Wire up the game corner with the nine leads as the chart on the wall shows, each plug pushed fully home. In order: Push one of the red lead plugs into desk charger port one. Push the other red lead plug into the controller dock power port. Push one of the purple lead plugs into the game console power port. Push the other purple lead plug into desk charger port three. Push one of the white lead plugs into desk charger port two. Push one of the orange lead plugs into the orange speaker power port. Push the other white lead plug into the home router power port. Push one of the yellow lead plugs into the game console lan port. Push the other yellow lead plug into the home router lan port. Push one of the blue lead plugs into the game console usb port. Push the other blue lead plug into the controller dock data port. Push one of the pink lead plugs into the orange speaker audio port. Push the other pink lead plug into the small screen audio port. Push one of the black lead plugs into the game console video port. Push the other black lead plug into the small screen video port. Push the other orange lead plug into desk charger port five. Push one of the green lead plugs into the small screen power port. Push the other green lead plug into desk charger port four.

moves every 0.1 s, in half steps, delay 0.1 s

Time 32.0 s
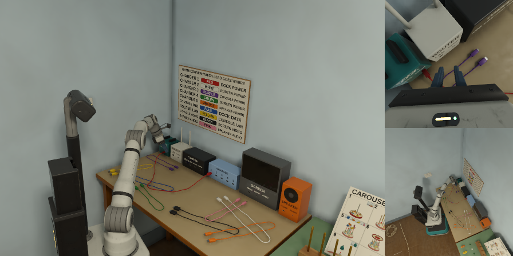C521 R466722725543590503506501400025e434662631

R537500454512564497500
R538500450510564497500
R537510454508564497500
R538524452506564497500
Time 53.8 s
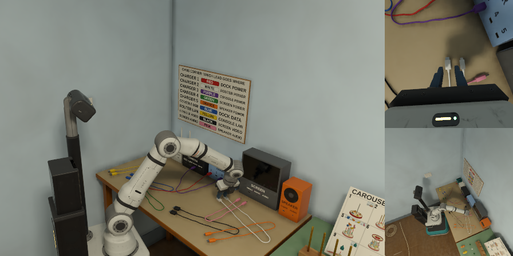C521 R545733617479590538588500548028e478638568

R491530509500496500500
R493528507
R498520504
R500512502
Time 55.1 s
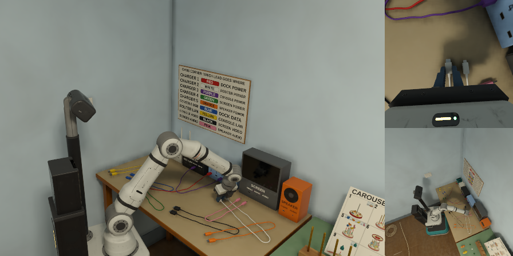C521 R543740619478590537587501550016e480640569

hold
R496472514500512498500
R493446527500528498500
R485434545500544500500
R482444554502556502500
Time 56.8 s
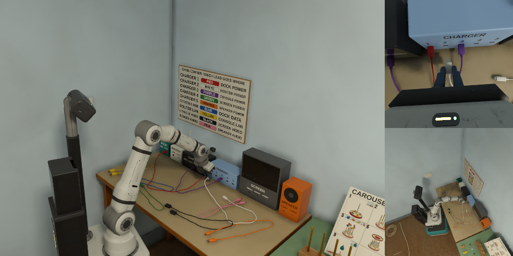C521 R531732662531590531570500429016e457633584

R514510520
R507506509
hold
hold
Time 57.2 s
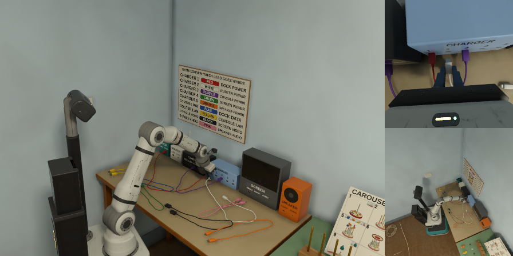C521 R533734664531590531570500429016e459635586

hold
R502498500
R506496503
R507496505
R509498505
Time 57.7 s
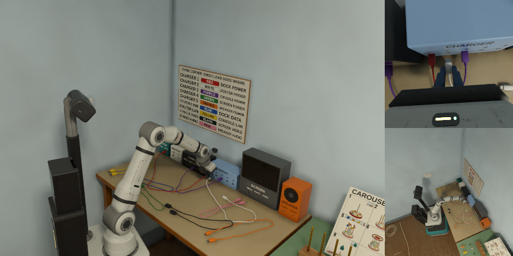C521 R534733665531590531570500429016e460635586

R509498507
R509498509
R507500509
R507500507
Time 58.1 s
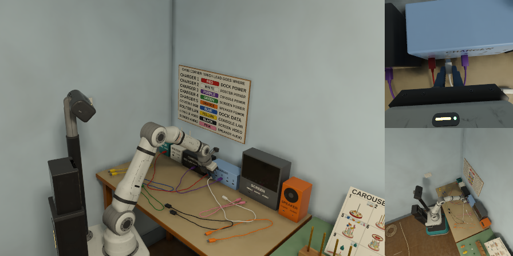C521 R536733667531590531570500429016e461636588

R509498507
R509498507
R509500509
R509500509
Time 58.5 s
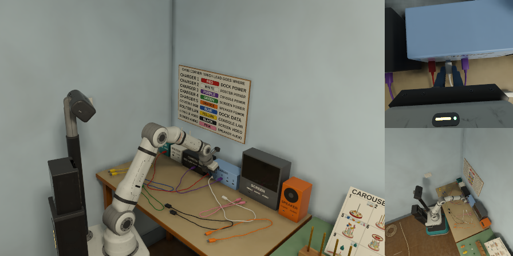C521 R537733668531590530570500429016e462637589

R513500512
R515500514
R516500516
R515500514
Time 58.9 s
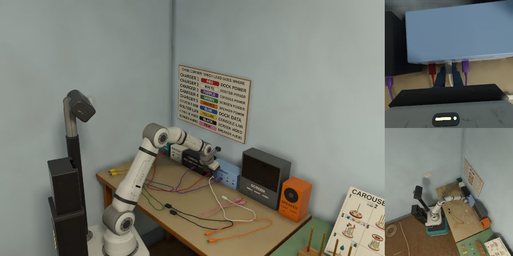C521 R538733669530591530570500429016e463638590

R517500514
hold
R502502502500500498500
R504502502502500496500
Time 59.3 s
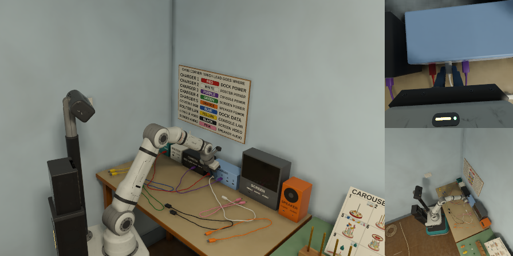C521 R538733669530591529570500429016e463638590

hold
R504500502
hold
hold
R502498500502500498500
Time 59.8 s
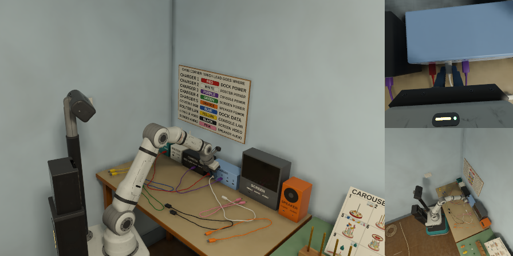C521 R538733669530591530570500429016e463638590

R500500498
R498498498
hold
hold
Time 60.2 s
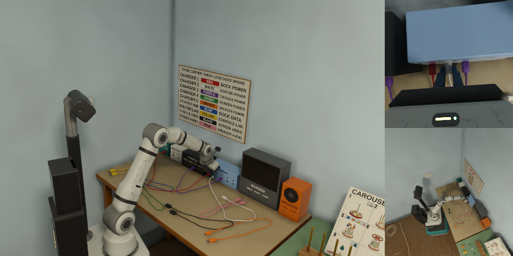C521 R538733669531590531570500429016e463638589

R498498498500500500510
R498498498500500500509
hold
hold
hold
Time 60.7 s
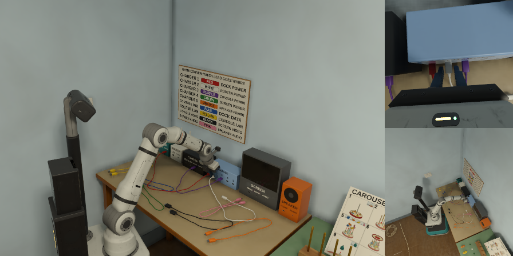C521 R538733669531590531570500429025e463638589

hold
R495486493500502500500
R484462480
R479448459500516500500
R481454437500536500500
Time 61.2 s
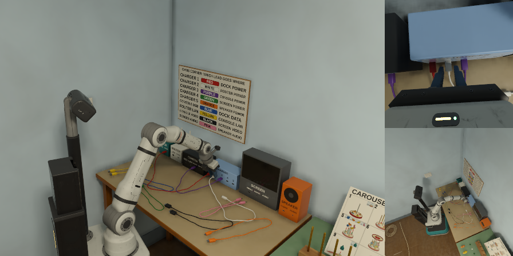C521 R536728666532590530569500427025e458634585

R489472424500554502500
R497488419500562502500
R503498420500566500500
R503502420500566500500
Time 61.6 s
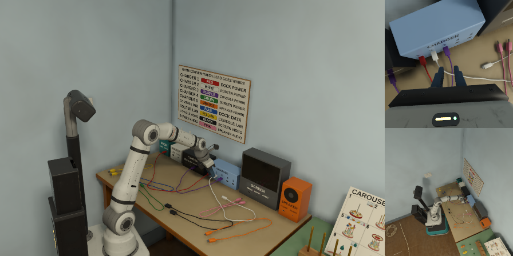C521 R534722650540590516536501407025e452630578

R501502422500566502500
R499500421500566502500
R499500421498566500500
R497502419498566500500
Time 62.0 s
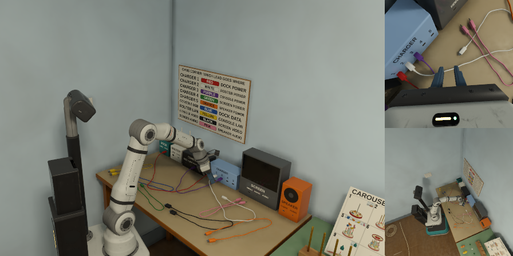C521 R535723633543590496488501401025e450628575

R497502421500566502500
R497500421500566502500
R497500423500566500500
R497502423500566500500
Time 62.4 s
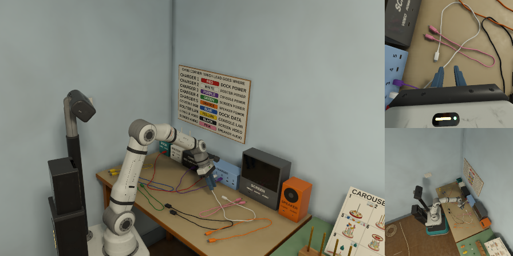C521 R534723616536590477443501418025e451628573

R495502423500566502500
R493500425500566502500
R493500425500566500500
R493500425498566500500
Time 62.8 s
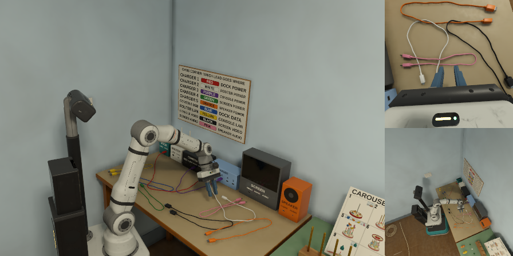C521 R533723600520591463411501454025e454628571

R492500427498564502500
R492500429500564502500
R492500429500566502500
R492500429500566500500
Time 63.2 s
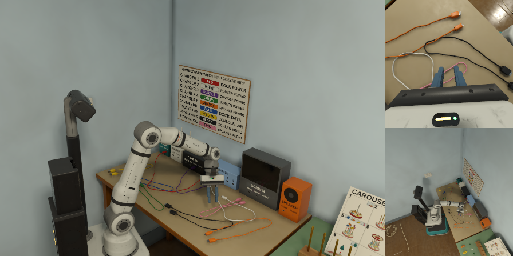C521 R532723584501591458400501500025e458629568

R494502431500564500500
R494500431500564500500
R494500433500566502500
R494500433500566502500
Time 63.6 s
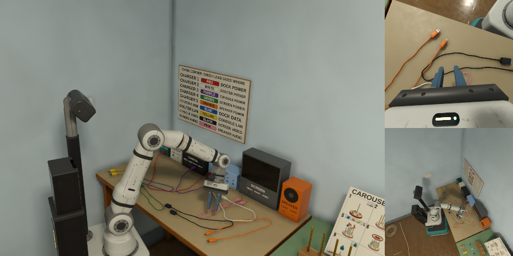C521 R530723570481591463412500547025e462630562

R493510435500564502500
R495528437500560502500
R498540451500548500500
R499548474500526500500
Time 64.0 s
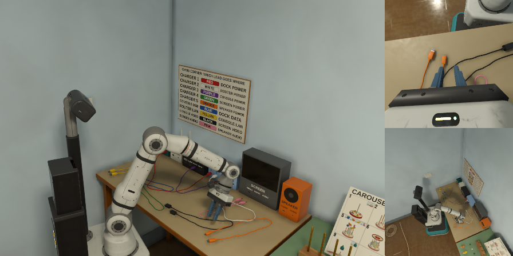C521 R529727556465590476442499581025e468632556

R499538492498508500500
R500522500
R500508500500500500500
hold
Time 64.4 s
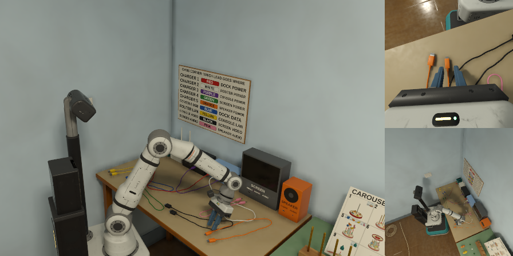C521 R529734554463590478448500585025e471633556

hold
hold
R493506491498498500500
R486516482
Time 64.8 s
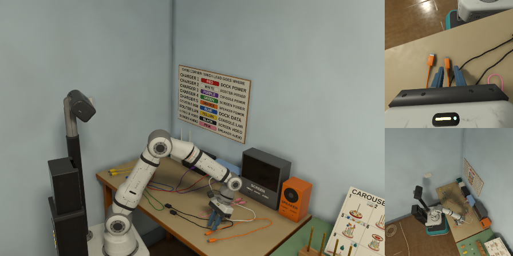C521 R529734554463590478448500585025e470633556

R486524484500498500500
R491526493
R496520498
R498512498
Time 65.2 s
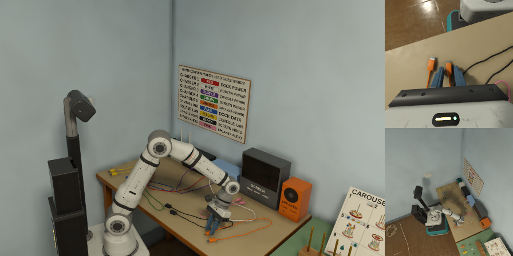C521 R527739551463590477447500585025e471633556

hold
R500504500500500500482
hold
hold
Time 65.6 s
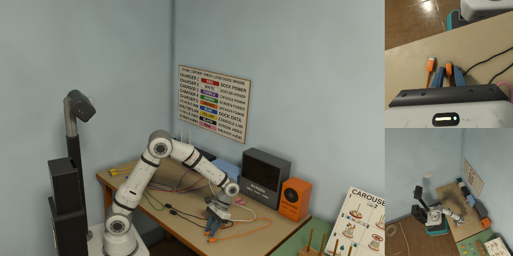C521 R527740551464590477447500585020e471633555

R498504504500500500500
hold
hold
hold
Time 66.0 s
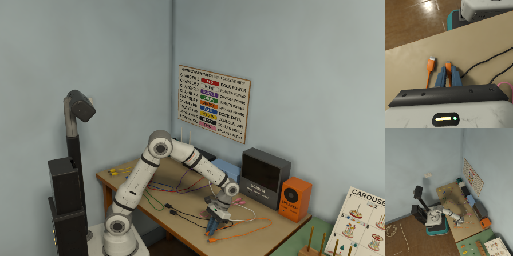C521 R527740551464590476447501585013e471633556

R506472503500490500500
R515440506500478502500
R521410508498468504500
R527400509498464504500
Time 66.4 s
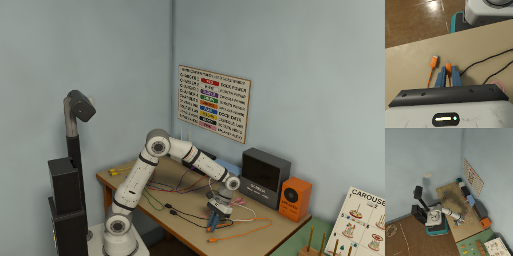C521 R529729552466590471436500576013e467632557

R533394510496460504500
R539396511493460505500
R545398515489458507500
R549400516489458507500
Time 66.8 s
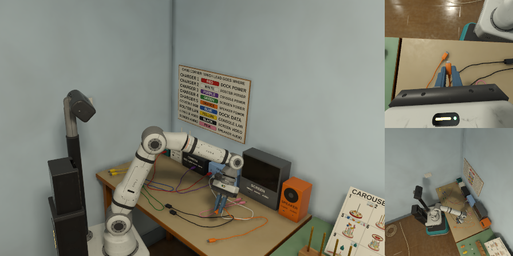C521 R537707555474587458416501554013e464630559

R553402516487456507500
R559404515485456506500
R562404517483456506500
R562404517481456504500
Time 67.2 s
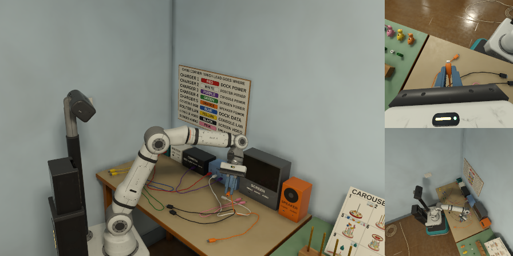C521 R549686558485581444403500525013e468633563

R560404517482454502500
R558402517480454500500
R554398516478454499500
R551394516478454497500
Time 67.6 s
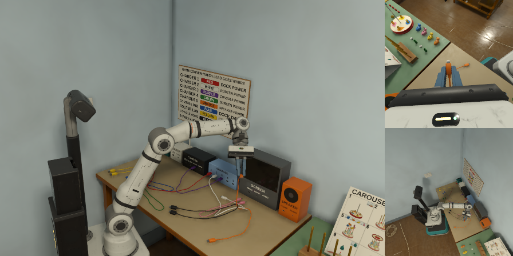C521 R561665562505573431400500493013e471635568

R543390513478452496500
R537388510477452493500
R529386509475452491500
R523384509477454487500
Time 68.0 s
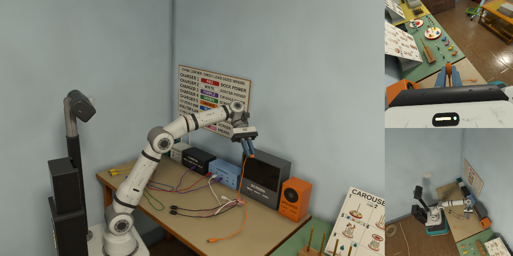C521 R569642565532560427409500460013e468634570

R513382508478454485500
R507382505478456485500
R500384504478456483500
R495384506480458480500
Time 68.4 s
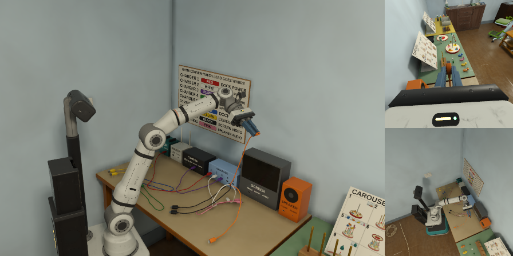C521 R571617566561544434426500432013e458629567

R489384505482458478500
R488386503484458478500
R484384502485458476500
R481384504487460476500
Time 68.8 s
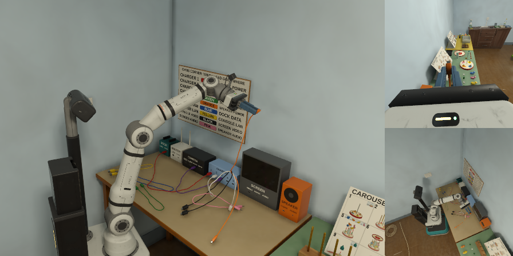C521 R568593567584526452450500413013e446625560

R481386506489460475500
R483386506491460473500
R479384506493458473500
R479384508493458473500
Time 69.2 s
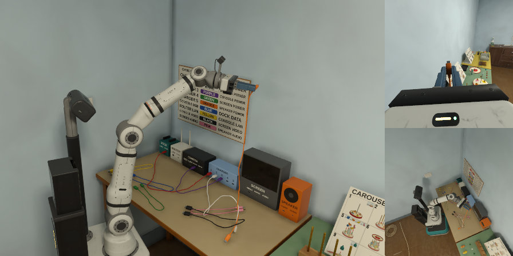C521 R564569568597507478478501402013e439623556

R479388506495462473500
R481398506499466476500
R485422504500472480500
R490448503500480486500
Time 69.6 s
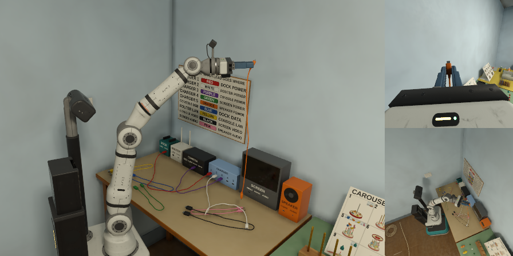C521 R561548569599490503503500400013e441624554

R492472503499490492500
hold
hold
hold
